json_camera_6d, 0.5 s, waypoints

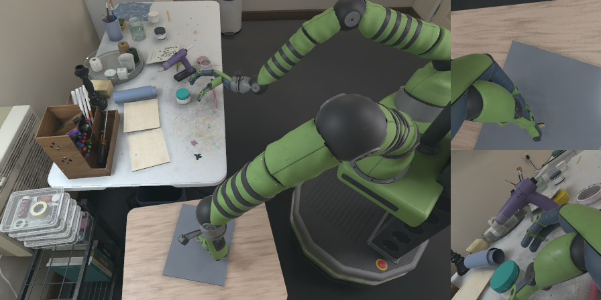R -117 -242 1164, -90 44 8, -35 -80 49, 84, tips 15 -8 143, 23 90 143, 6 91 143. L -68 282 895, -37 16 92, -54 -84 -7, 0, tips 17 -26 147, 16 -42 143, 7 -37 69. Camera 1569, -1 -60 -80
{"right": {"position": [-0.117, -0.242, 1.164], "rotation": [-0.281, -0.408, -0.869, -0.345, -0.802, 0.488], "gripper": 0.084, "thumb": [0.015, -0.008, 0.143], "index": [0.023, 0.090, 0.143], "middle": [0.006, 0.091, 0.143]}, "left": {"position": [-0.068, 0.282, 0.895], "rotation": [-0.753, 0.526, -0.395, -0.545, -0.835, -0.074], "gripper": 0.000, "thumb": [0.017, -0.026, 0.147], "index": [0.016, -0.042, 0.143], "middle": [0.007, -0.037, 0.069]}}

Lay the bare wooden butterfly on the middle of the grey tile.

{"right": {"position": [-0.165, -0.208, 1.178], "rotation": [-0.282, -0.407, -0.869, -0.345, -0.801, 0.488], "gripper": 0.083, "thumb": [0.015, -0.009, 0.143], "index": [0.023, 0.090, 0.143], "middle": [0.006, 0.090, 0.143]}, "left": {"position": [-0.067, 0.296, 0.914], "rotation": [-0.753, 0.526, -0.394, -0.544, -0.836, -0.075], "gripper": 0.000, "thumb": [0.015, -0.032, 0.146], "index": [0.017, -0.035, 0.140], "middle": [0.007, -0.037, 0.067]}}
